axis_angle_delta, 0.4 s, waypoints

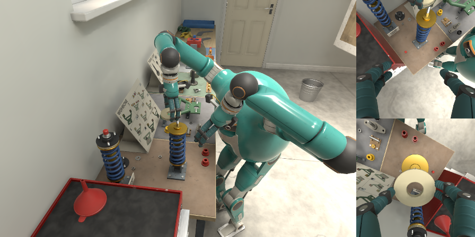R 431 -17 378, 1 0 -100, 10 99 0, 78, tips 0 -50 145, 12 45 146, -12 45 147. L 380 211 411, 10 -36 -93, -97 -26 0, 100, tips 0 60 145, 12 -57 147, -12 -57 147. Base. Camera 741 686 895, -36 -73 -58, -90 44 0

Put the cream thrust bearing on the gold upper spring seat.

right position: -2.9 0.5 -2.8; rotation: 0.10 0.99 -0.08 0.1; gripper: 6.3; thumb: 0.0 2.6 -0.3; index: 0.0 -2.1 -0.2; middle: 0.0 -2.1 -0.2
left position: 0.0 0.0 0.0; gripper: 10.0; thumb: 0.0 0.0 0.0; index: 0.0 0.0 0.0; middle: 0.0 0.0 0.0
base: 0.0 0.0 0.0
